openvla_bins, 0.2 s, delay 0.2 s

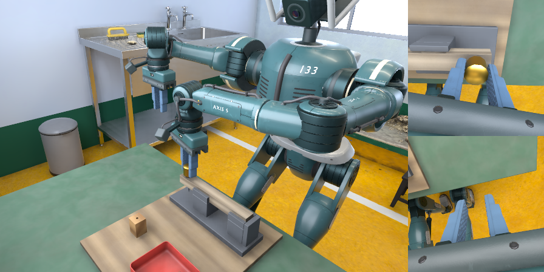R -138 -93 931, -2 89 46, -68 -34 64, 25. L -40 89 790, -2 89 46, -53 -40 75, 29. Base. Camera 563, 2 -89 -46

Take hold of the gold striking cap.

128 128 128 128 128 128 59 128 128 128 127 204 167 0 128 128 128
